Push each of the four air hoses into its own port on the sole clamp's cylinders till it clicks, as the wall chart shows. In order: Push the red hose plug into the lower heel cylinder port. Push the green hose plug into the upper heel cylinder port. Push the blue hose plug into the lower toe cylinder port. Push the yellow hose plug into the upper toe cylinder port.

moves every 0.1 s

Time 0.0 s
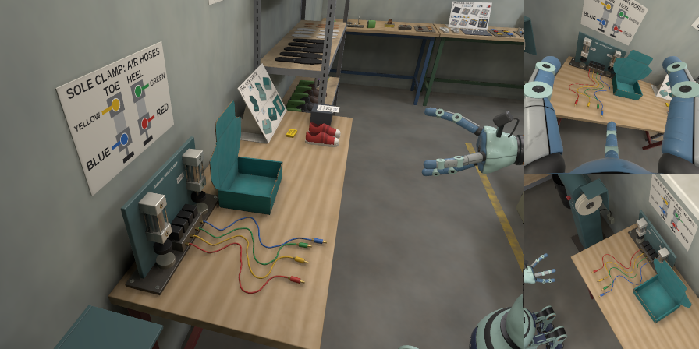C534 R590592411409520537539511591142t500418647i571541647m429541647e720597344

hold
B504498500
B515494500
B529489501
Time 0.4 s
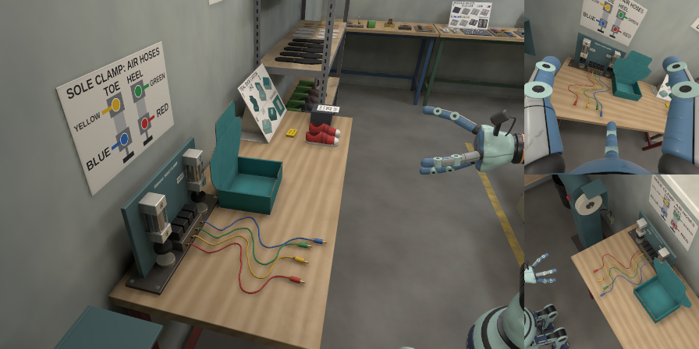C534 R587592413409520537539511591142t500418647i571541647m429541647e718597346

B542484501
B550481501
B553480501
B551480502
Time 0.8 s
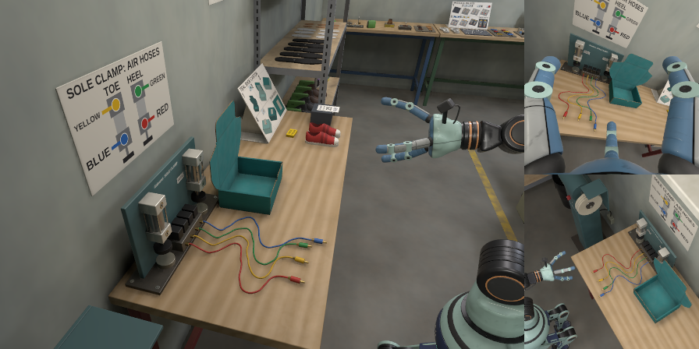C534 R568592428409520536539511592142t500418647i571541647m429541647e701597359

B545483501
B535487501
B521492500
hold
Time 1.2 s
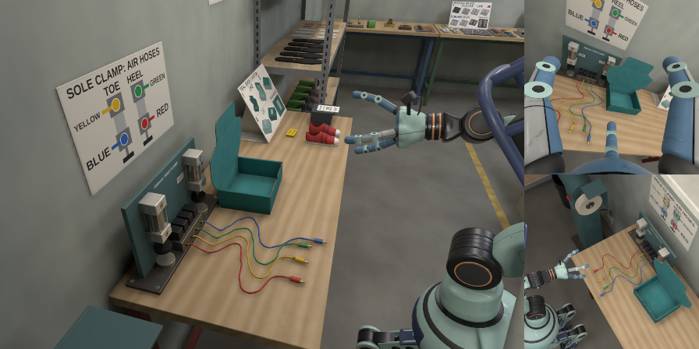C534 R556593437409520536539511592142t500418647i571541647m429541647e688597370

hold
hold
hold
hold
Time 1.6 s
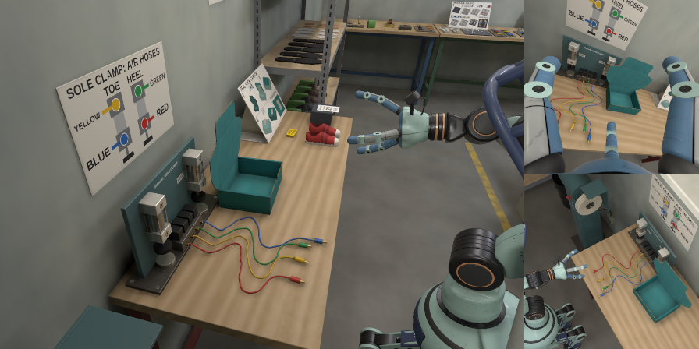C534 R557592436409520536539511592142t500418647i571541647m429541647e688597370

hold
hold
hold
hold
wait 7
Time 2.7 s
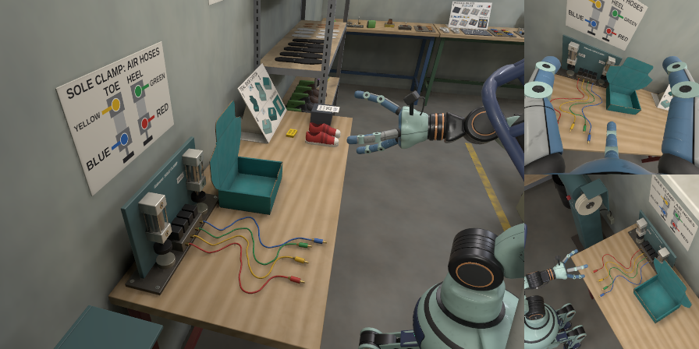C534 R557592436409520536539511592142t500418647i571541647m429541647e688597370

R493487503500501498500t500502500i499500500m501500500e497491514
R486477508501501497500t500504501i494497502m506497502e492483528
R476484515501502495500t500504500i496498500m504498500e486478537
R469495517502503494500t500511500i491494500m509494500e478476539
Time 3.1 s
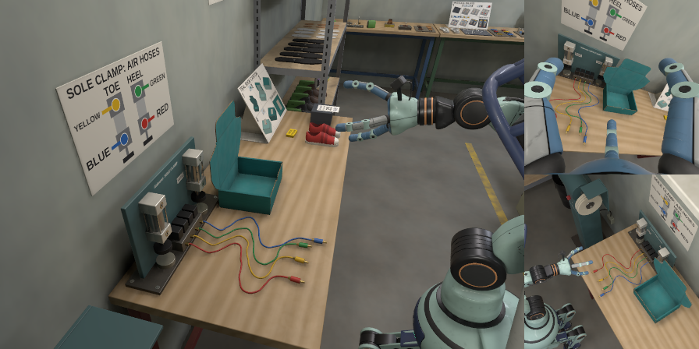C534 R550586440411526538541508591137t500423647i566538648m434538648e684591380

R464503520502504493500i492495499m508495499
R461516522503504491500t500509499i492495499m508495499
R458528524503504490500t500506499i492495499m508495499
R457536525503505491500t500506500i491495500m509495500
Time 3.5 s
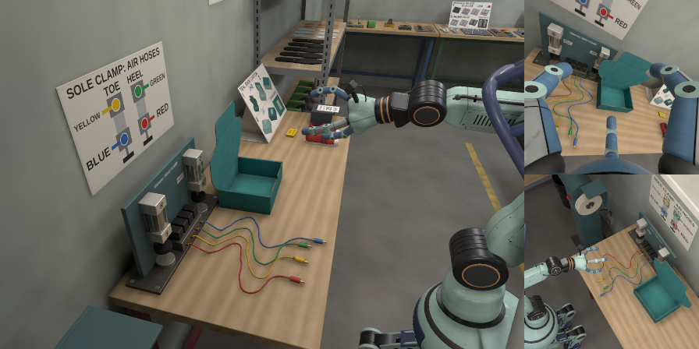C534 R532595451418536544547498588112t500434646i555531647m445531647e668580393

R459539524503505491500t500506500i490494500m510494500
R461540523503504491500t500507500i490494500m510494500
R461541523503504490500t500508500i490494500m510494500
R462543523503504490500t500508500i490494499m510494499
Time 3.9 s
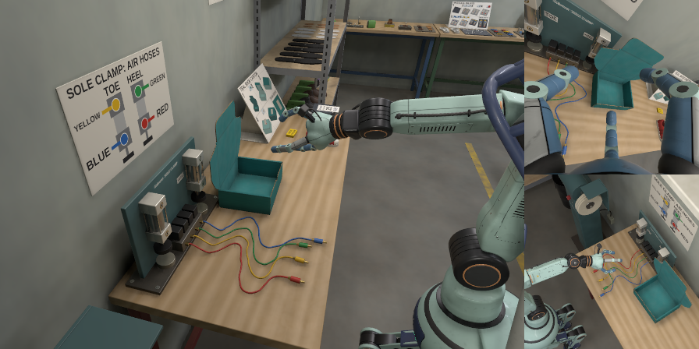C534 R515613461427546551551487585088t500443647i543525647m457525647e646575402

R463543523502504491500t500501500i496498500m504498500
R463543523502504491500t500501500i496498499m505498499
R464543522503504491500t500502500i496498497m504498497
R464545522503504491500t500505500
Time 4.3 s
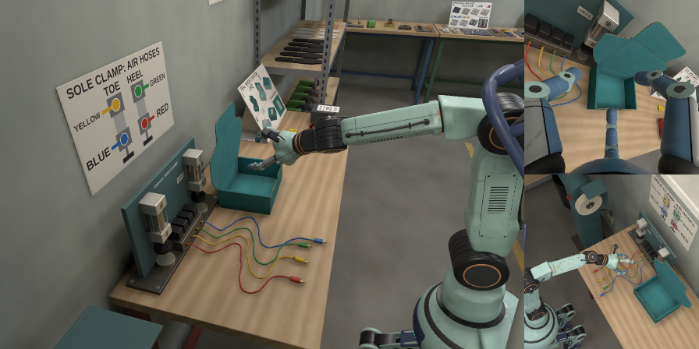C534 R501630470436553556553479582078t500445647i538522645m462522645e622576409

R465545522503504491500t500505500i495497494m505497494
R466547522503504491500t500505500i496498494m504498494
R467547521502504491500t500505500i496498494m504498494
R469548520502504491500t500505500i496498494m504498494
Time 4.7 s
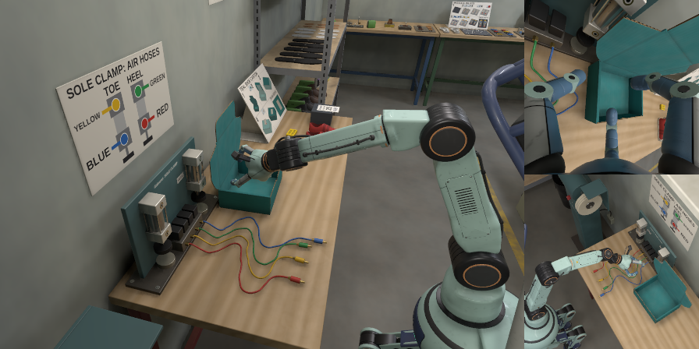C534 R485653480449561561554467577063t500453647i531518638m469518638e598585417

R472551519502503492500t500505499i496498494m504498494
R475554517502503493500t500505497i496498496m504497496
R479554514502502495500t500505496i496497498m504497498
R483553511502501496500t500505494i496497499m504497499
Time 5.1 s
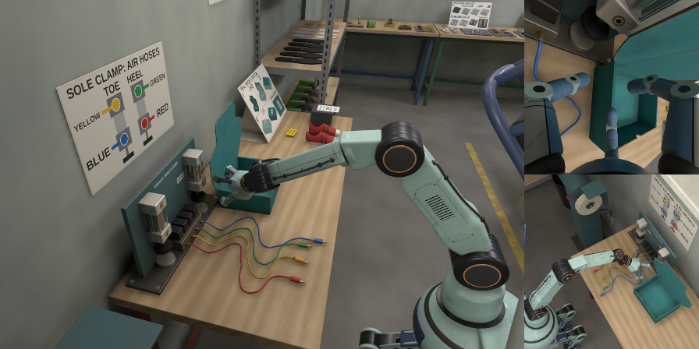C534 R474677487458564565553460574051t500459643i527515633m474515633e578599422

R488548509501501497500t500505495i495497500m505497500
R492538506501501498500t500507492i495498500m505498500
R495527503501501499500t500506492i496498500m504498500
R498514501t500505494i495498500m505498500
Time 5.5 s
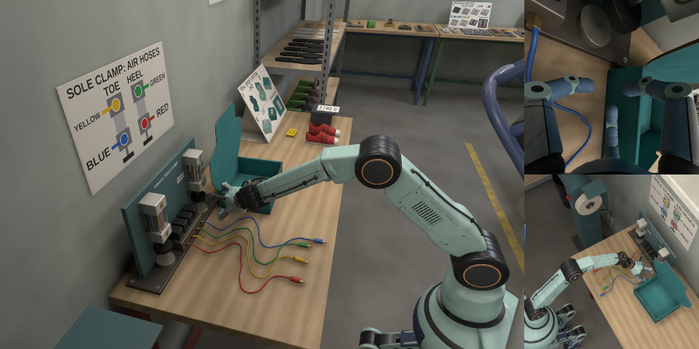C534 R471692489461564566553457573038t500467634i521512633m479512633e569609425

R500504501t500504498i496497500m504497500
Rt500504500i496497500m504497500
Ri496497500m504497500
Rt500502500i495498500m505498500
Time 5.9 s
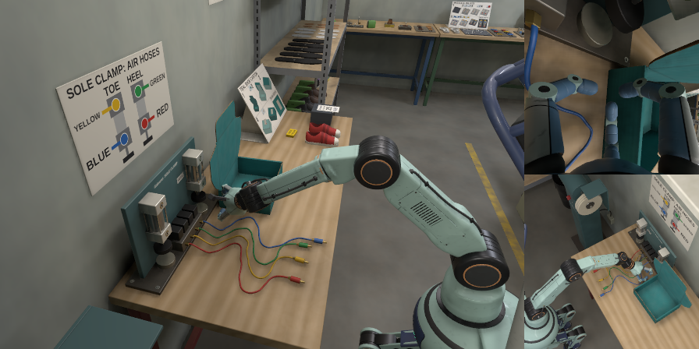C534 R471692490461564566553457573028t500471633i516509633m484509633e568609425

Rt500507500i495498500m505498500
Ri495498500m505498500
Rt500507500i496497500m504497500
Rt500506500i496497500m504497500
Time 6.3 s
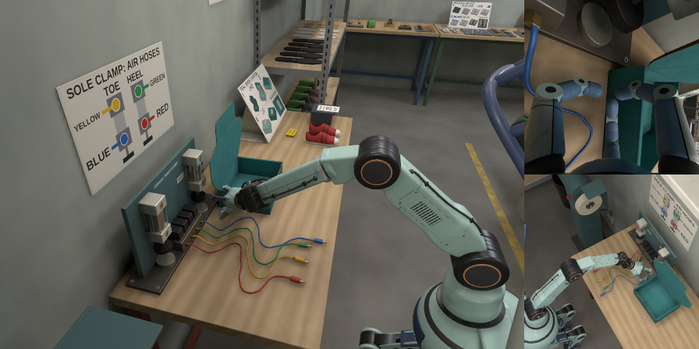C534 R471692490461564566553457573015t500479633i511507633m489506633e568609425

Rt500505500i496497500m504497500
Rt500505500i495497500m505497500
Rt500506500i495497500m505497500
Rt500506500i495497500
